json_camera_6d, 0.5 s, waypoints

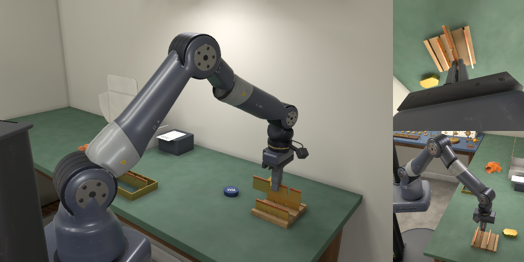R 241 166 1055, 0 95 33, -64 25 -73, 3. Base. Camera 1412, 0 -95 -32
{"arm": {"position": [0.241, 0.166, 1.055], "rotation": [0.769, 0.206, -0.606, -0.640, 0.253, -0.726], "gripper": 0.003}, "base": [0.000, 0.000, 0.000]}

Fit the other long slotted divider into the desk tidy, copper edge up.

{"arm": {"position": [0.151, 0.128, 1.073], "rotation": [0.958, 0.083, -0.276, -0.288, 0.316, -0.904], "gripper": 0.000}, "base": [0.000, 0.000, 0.000]}
